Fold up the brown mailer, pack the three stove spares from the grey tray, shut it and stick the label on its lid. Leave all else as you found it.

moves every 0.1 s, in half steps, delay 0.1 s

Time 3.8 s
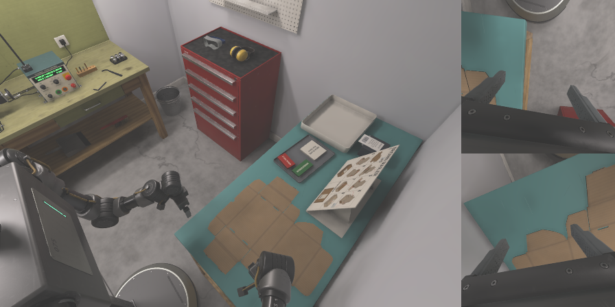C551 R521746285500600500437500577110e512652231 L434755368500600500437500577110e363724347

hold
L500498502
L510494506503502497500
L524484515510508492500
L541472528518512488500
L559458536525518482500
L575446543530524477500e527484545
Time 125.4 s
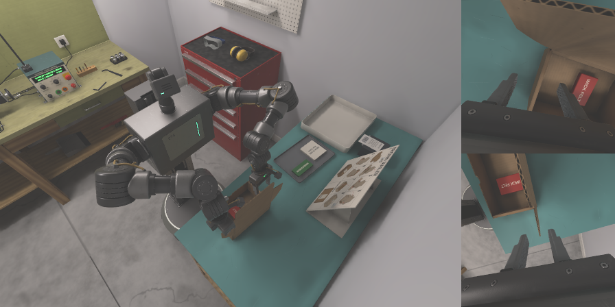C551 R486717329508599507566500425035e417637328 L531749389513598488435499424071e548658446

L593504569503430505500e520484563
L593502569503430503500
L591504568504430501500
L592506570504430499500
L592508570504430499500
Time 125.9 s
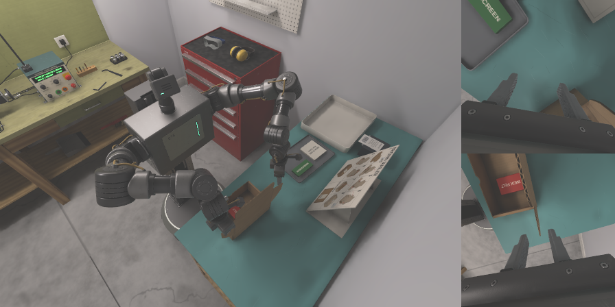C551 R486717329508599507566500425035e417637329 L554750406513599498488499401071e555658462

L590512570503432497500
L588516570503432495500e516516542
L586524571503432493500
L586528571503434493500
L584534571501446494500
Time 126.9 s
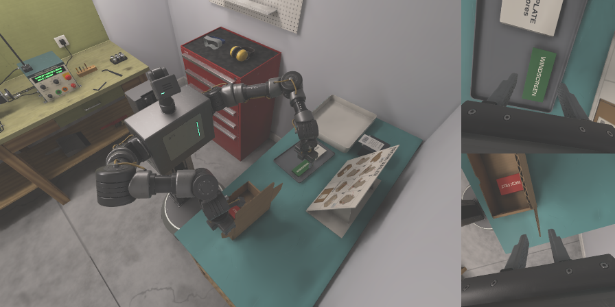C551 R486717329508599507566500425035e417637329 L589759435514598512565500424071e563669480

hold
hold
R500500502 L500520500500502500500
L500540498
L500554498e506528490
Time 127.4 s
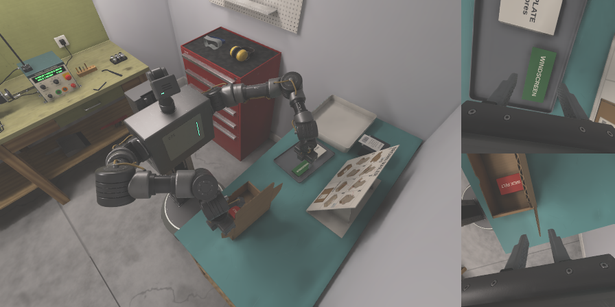C551 R486717329508599507566500425035e417637329 L588763435515598512564500423071e563671479

L500554500e504522491
L498548500e505524493
L500536500500500500465e503520497
L500520498
hold
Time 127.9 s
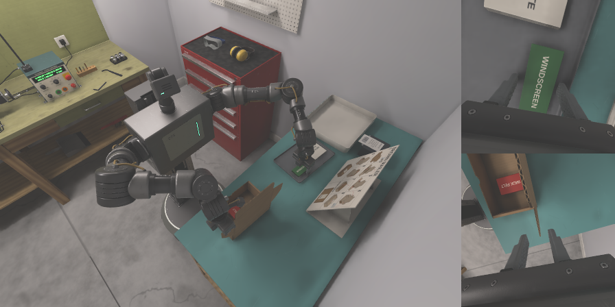C551 R486717329508599507566500425035e417637328 L589773434515598513564500423054e564676477

L500500498
L500498498
L500488500
L500472500
L500442500
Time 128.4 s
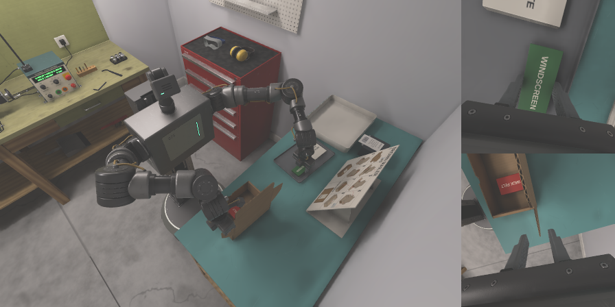C551 R486717329508599507566500425035e417637329 L589771434515598512564500423050e564675478

L500422500
L500438500
hold
hold
hold
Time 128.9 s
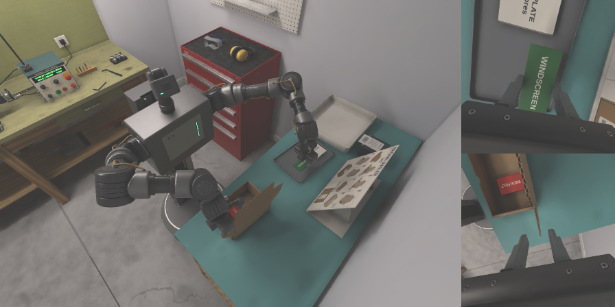C551 R486717329508599507566500425035e417637329 L589760434515598512564500423050e563669479

L500500500
L482488486498520502500
L454470461497552505500
L429456440497578507500e485458489
L417452433497590507500
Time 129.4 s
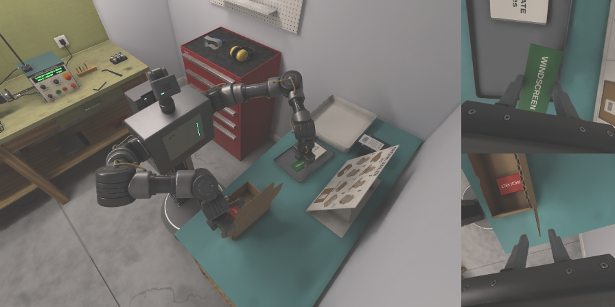C551 R486717329508599507566500425035e417637329 L583757429515599508545500411050e562668479

L411460434499592504500
L408470437498592502500
L402482440498592500500
L399490443496590499500e488480472
L397496445497588497500e486480464
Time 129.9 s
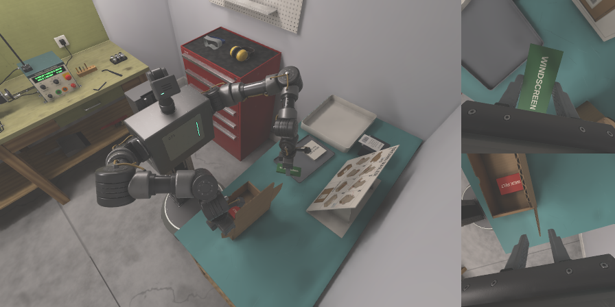C551 R486717329508599507566500425035e417637329 L561749414515599495469500405050e559659474

L397498445497588495500e482482455
L399498441497570495500
L404498436498538498500
L408498430
L412498426
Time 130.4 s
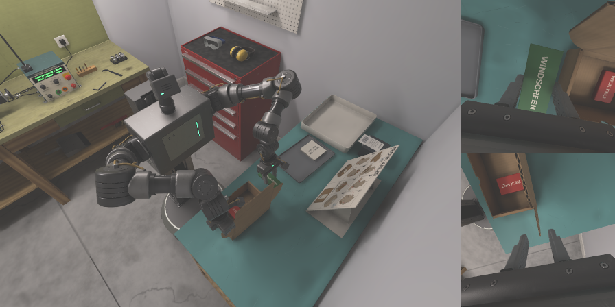C551 R486717329508599507566500425035e417637329 L537749399513598486424500435050e554655461

L415498425e446490404
L415502425
L425524433
L442558450
L466588469
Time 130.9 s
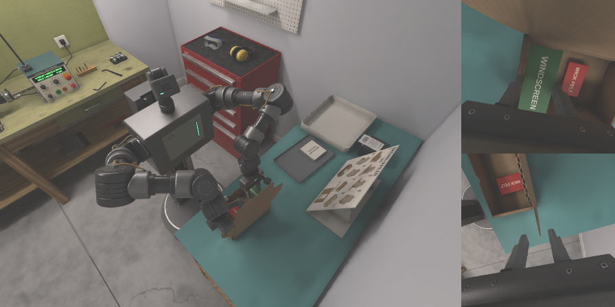C551 R486717329508599507566500425035e417637329 L517751382512598486424500434050e541655437

L487606487
L498596498e502564471
L500568502e502546483
L500532502
L500514500
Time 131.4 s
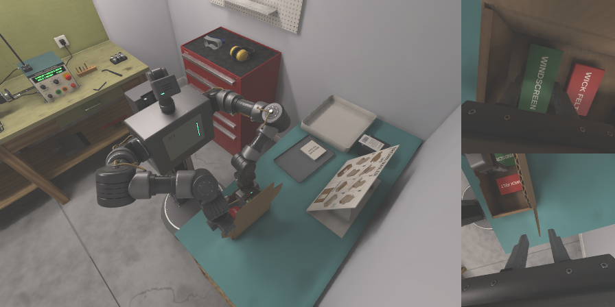C551 R486717329508599507566500425035e417637329 L514772379512598486425500434050e539670427

L500506502500500500512
hold
hold
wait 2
L500500500
hold
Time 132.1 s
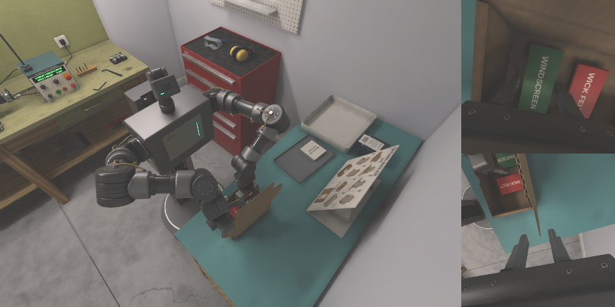C551 R486717329508599507566500425035e417637329 L514773379512598486425500434062e540672427

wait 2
L500454500
L500408502
L508382508
L521390522
L547420543e522440569
